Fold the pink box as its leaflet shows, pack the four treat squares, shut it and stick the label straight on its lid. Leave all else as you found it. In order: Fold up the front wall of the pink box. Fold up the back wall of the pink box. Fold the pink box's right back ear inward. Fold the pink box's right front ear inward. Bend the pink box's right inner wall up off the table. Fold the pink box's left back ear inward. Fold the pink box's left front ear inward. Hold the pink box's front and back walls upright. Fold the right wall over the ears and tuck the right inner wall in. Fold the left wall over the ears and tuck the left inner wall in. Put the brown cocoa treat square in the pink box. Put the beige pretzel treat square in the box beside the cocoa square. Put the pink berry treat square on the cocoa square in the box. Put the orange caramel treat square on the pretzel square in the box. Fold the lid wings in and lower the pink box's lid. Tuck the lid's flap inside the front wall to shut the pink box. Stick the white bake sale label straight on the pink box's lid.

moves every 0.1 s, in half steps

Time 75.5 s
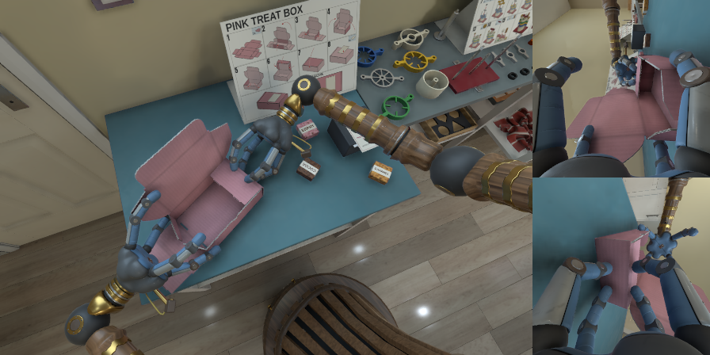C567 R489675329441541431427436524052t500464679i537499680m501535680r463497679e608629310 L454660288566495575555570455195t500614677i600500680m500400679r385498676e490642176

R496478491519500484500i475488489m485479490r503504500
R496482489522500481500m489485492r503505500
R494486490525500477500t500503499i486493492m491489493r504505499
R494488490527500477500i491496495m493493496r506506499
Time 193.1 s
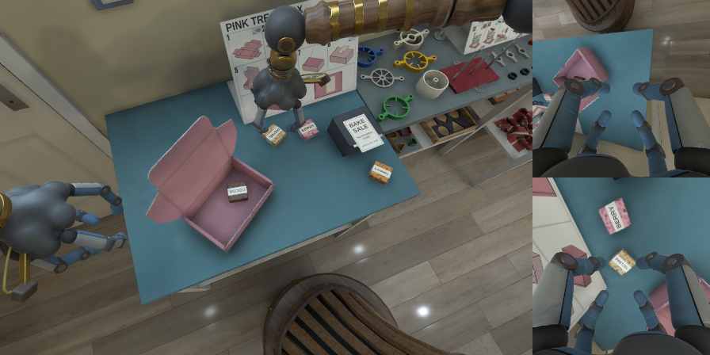C567 R511662367499600500433500426080t500450679i549500679m500550679r450500679e613567357 L421635281530595508458521412064t500541679i541500679m500458679r458500679e409550172

R495554498500508500500t500502500i499500500m500499500r502500500
R495572498502512499500e474538489
R497574497t500499500i502500500
R499564498
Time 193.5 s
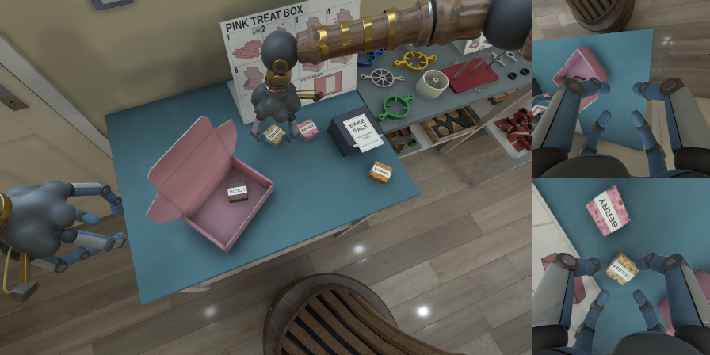C567 R510676367500600500428500431076t500452679i548500679m500548679r452500679e609574355 L421635281530595508458521412064t500541679i541500679m500458679r458500679e409550172

R503548497500502500500
R502530499
R502514499
hold
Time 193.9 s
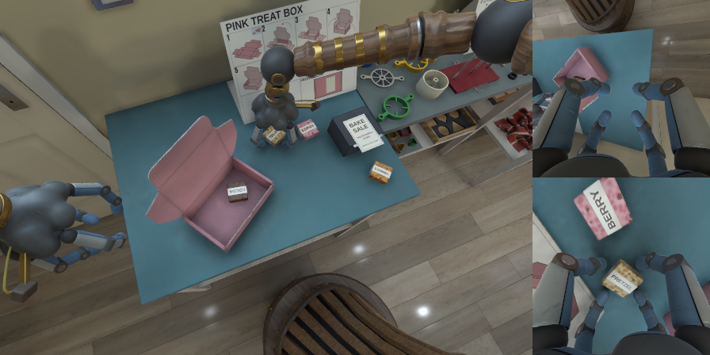C567 R510685367500600500428500431077t500452679i548500679m500548679r452500679e608579353 L421635281530595508458521412064t500541679i541500679m500458679r458500679e409550172

hold
Rt500502500i497500500m500497500r503500500
Rt500504500i495500500m500495500r505500500
Rt500504500i495500500m500495500
Rt500504500i495500500m500495500r505500500
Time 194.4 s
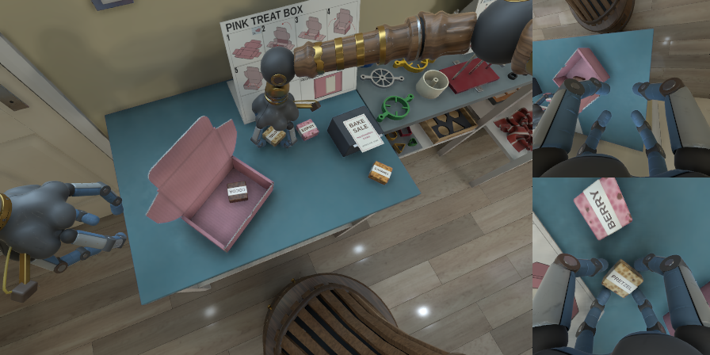C567 R510684367500600500427500431069t500455679i544500679m500544679r456500679e608579353 L421635281530595508458521412064t500541679i541500679m500458679r458500679e409550172

Rt500504500i495500500m500495500r505500500
Rt500504500i495500500m500495500r505500500
Rt500504500i495500500m500495500r505500500
Rt500504500i495500500m500495500r505500500
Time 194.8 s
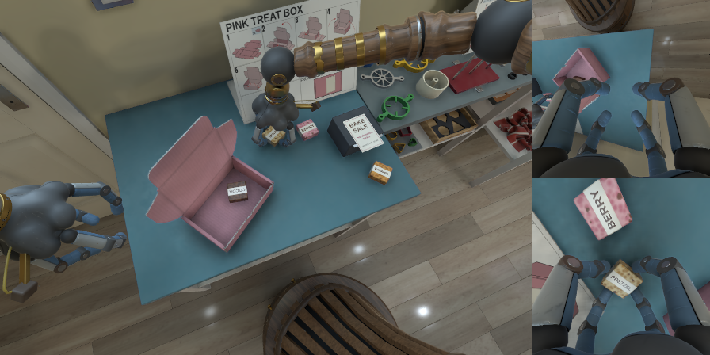C567 R510684367500600500427500431059t500460679i538500679m500539679r462500679e608579353 L421635281530595508458521412064t500541679i541500679m500458679r458500679e409550172

Rt500504500i495500500m500495500r505500500
Rt500504500i495500500m500495500r505500500
Rt500499500i498500499m500499499r501500499
Rt500502498i494500497m500494497r506500497
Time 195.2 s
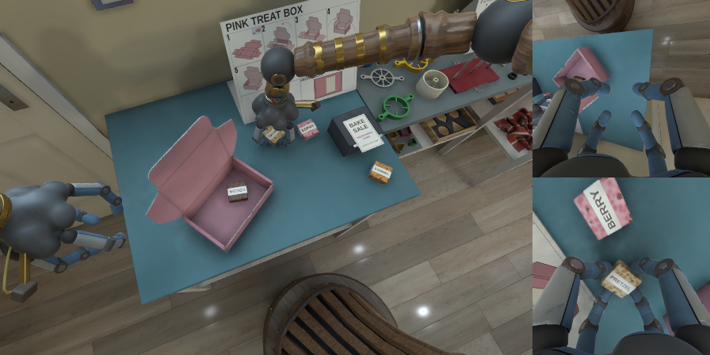C567 R510684367500600500427500431054t500462679i536500679m500536679r464500679e608579353 L421635281530595508458521412064t500541679i541500679m500458679r458500679e409550172

Rt500506497i490500495m500490495r510500495
Rt500508497i487500495m500488495r513500495
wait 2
R501486497
R501468497
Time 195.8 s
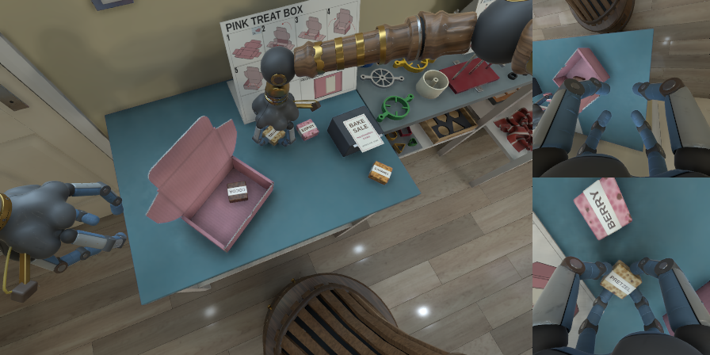C567 R510684367500600500427500431051t500464678i535500679m500534678r465500678e608578353 L421635281530595508458521412064t500541679i541500679m500458679r458500679e409550172

R502442499e502468512
R500420496e504458516
R491410478501504502500e499462513
R483418455500510500500e491470510
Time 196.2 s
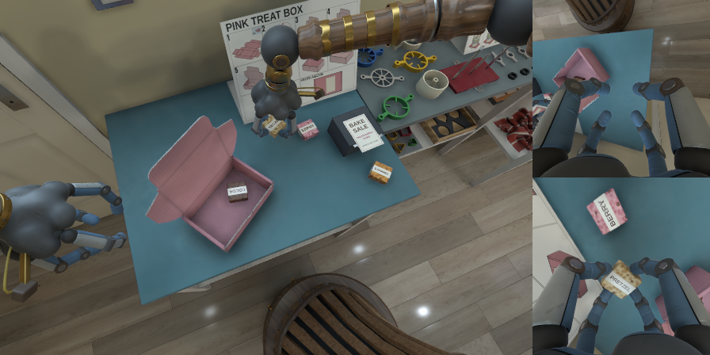C567 R510668365499600501427500432051t500464678i535500679m500534678r465500678e611570356 L421635281530595508458521412064t500541679i541500679m500458679r458500679e409550172

R469446431501516502500e474488504
R459476411499522503500e463510497
R455494401499524503500e452522493
R455500400501524502500
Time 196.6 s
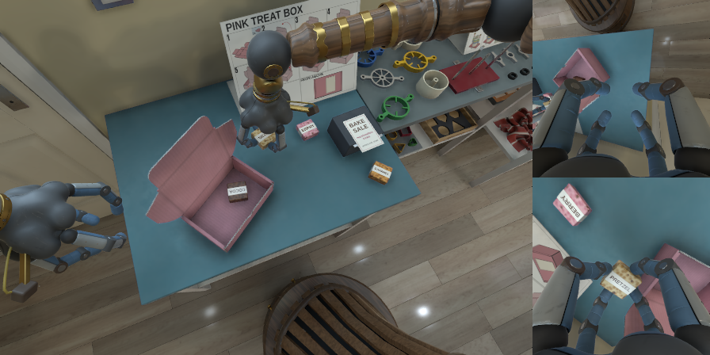C567 R501661348498600501417499444051t500464678i535500679m500534678r465500678e605570356 L421635281530595508458521412064t500541679i541500679m500458679r458500679e409550172

R455500401501522502500
R457500401499522503500
R457500401499524503500e440528483
R456500403501524504500e434526480
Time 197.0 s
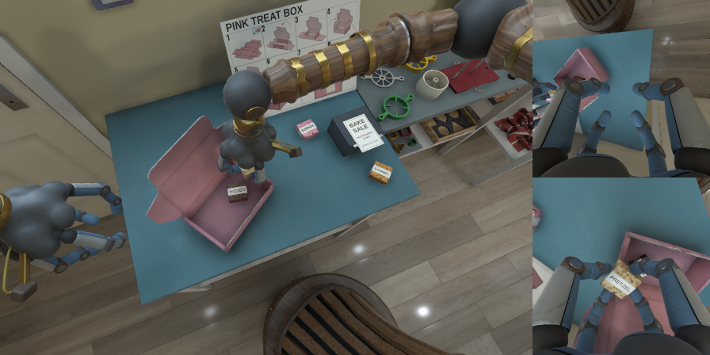C567 R491661327497600502408498460051t500464678i535500679m500534678r465500678e593577353 L421635281530595508458521412064t500541679i541500679m500458679r458500679e409550172

R457500401500522504500e433528477
R458500403500522504500
R460498408500522504500
R464500419501520502500
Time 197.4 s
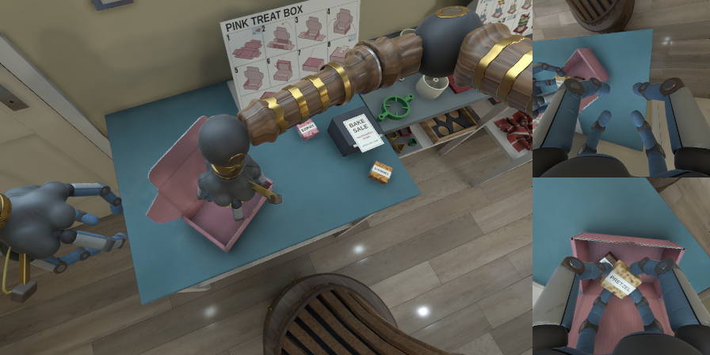C567 R481661306495600504403496476051t500464678i535500679m500534678r465500678e579583348 L421635281530595508458521412064t500541679i541500679m500458679r458500679e409550172

R475500441501514502500
R486498465501508502500
R496498484e485500495
Re494496500
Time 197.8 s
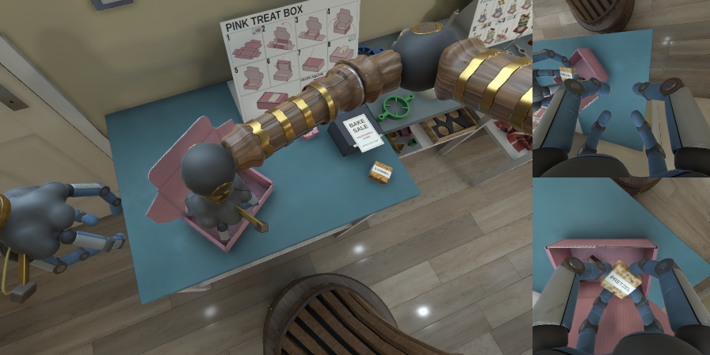C567 R477661297495600505401495484051t500464678i535500679m500534678r465500678e572586344 L420635280530595508458521412064t500541679i541500679m500458679r458500679e409550172

hold
hold
Rm501490496
hold
R504500499
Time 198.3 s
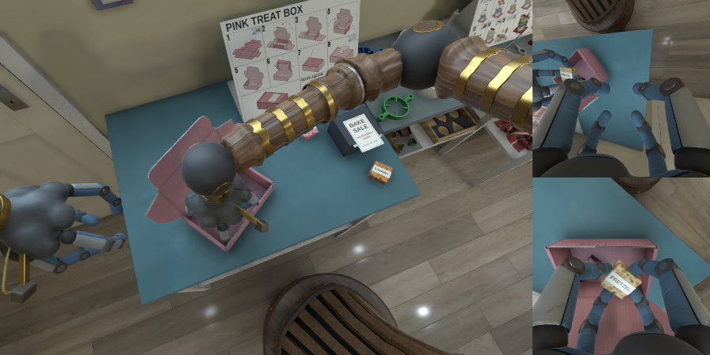C567 R477661297494600505402495483051t500464678i535500679m500534678r465500678e572585344 L421635280530595508458521412064t500541679i541500679m500458679r458500679e409550172

R506500500
hold
hold
hold
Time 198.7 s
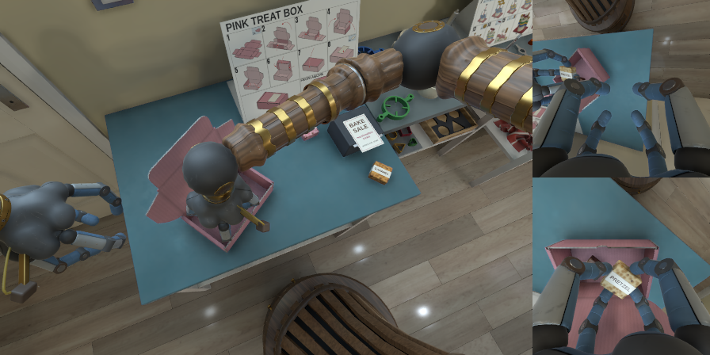C567 R477662297494600504402495483051t500464678i535500679m500534678r465500678e573585344 L421635280530595508458521412064t500541679i541500679m500458679r458500679e409550172

R497506503498500501500
R492516507497502503500
R486534514493502505500
R482550520491500505500
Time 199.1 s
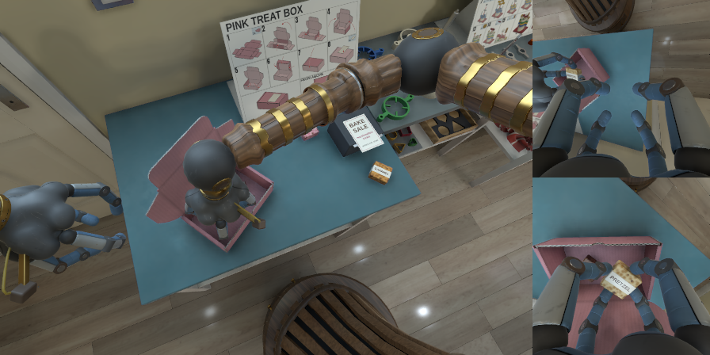C567 R474667299492600501402493484051t500464678i535500679m500534678r465500678e574588343 L421635280530595508458521412064t500541679i541500679m500458679r458500679e409550172

R483562517e506526487
R489566511498500505500e501524485
R495554504
R500540500
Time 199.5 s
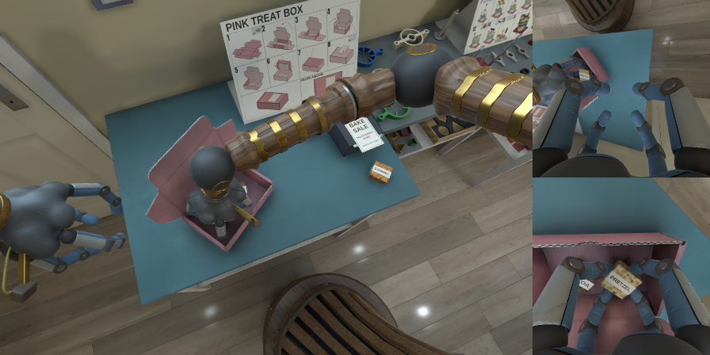C567 R472680301490600499402490484051t500464678i535500679m500534678r465500678e575593340 L420635280530595508458521412064t500541679i541500679m500458679r458500679e409550172

R501526502
R503518501t500505498i490500496m500493498r509501497
R504508499500500500500t500502499i497500499m500497499r503500499
R504502499t500499500i501500500m500500499r499500500
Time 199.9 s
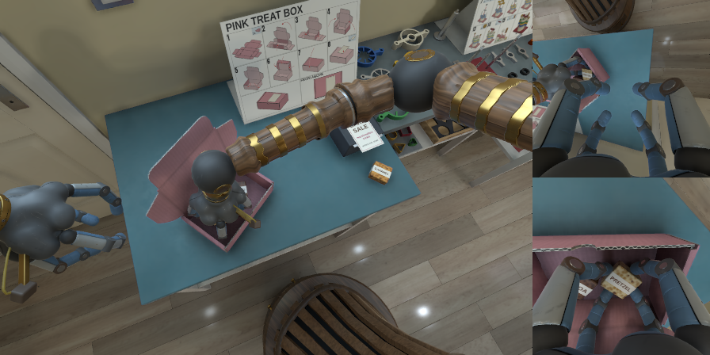C567 R472683301490600499402490484052t500464678i536500679m500536679r464501679e575595339 L421635280530595508458521412064t500541679i541500679m500458679r458500679e409550172

Rt500498500i501499500m500501499
Rt500497500i502499500m500501499r498499500
Rt500496501i502500500m500502500r498499500
Rt500494501i506500500m500505500r494500500
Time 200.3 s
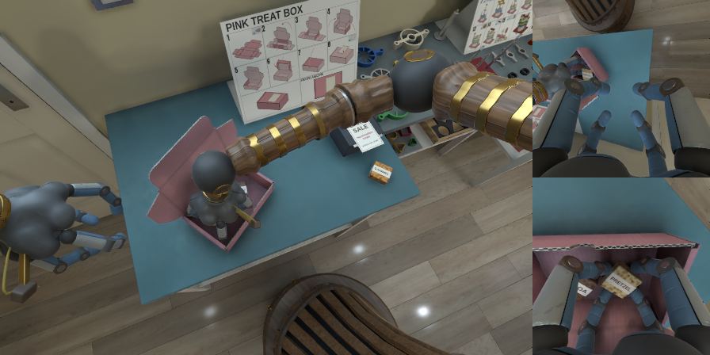C567 R472684301490600499402490484056t500462677i538500679m500538678r462500679e575595339 L421635280530595508458521412064t500541679i541500679m500458679r458500679e409550172

Rt500492502m500505501r495500500
Rt500491502r496500500
Rt500492502m500502500
R502498499t500492502m500502500
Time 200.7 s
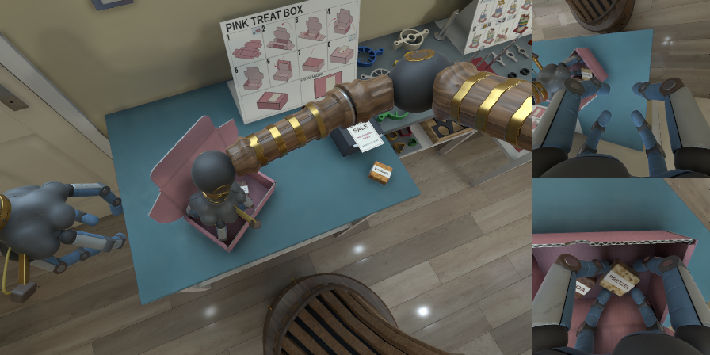C567 R472683301490600499402490484065t500457678i543500679m500541679r457500679e575595339 L421635280530595508458521412064t500541679i541500679m500458679r458500679e409550172

R504488499
R506472498t500494502m500502500r499501500
R507444497t500501500i499500500m500499500r501500500
R512420493t500506498i494500498m500494498r506500498e500466522
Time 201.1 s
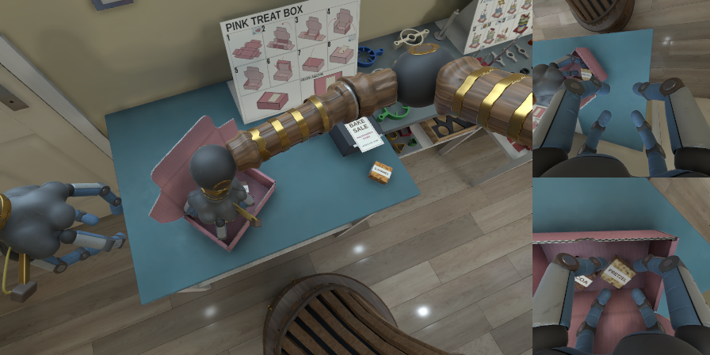C567 R472675301490599499402490484071t500452680i542500679m500543679r457500679e575593341 L420635281530595508458521412064t500541679i541500679m500458679r458500679e409550172

R533414485t500504499i501500500m500501500r499500500e512464525
R554422483500498500500i501500500m500501500r499500500e528472523
R564450516499494498500t500498500i504500501m500504501r496500501e549478526
R569478557500492496500t500496500i506500500m500505500r494500500e567478528
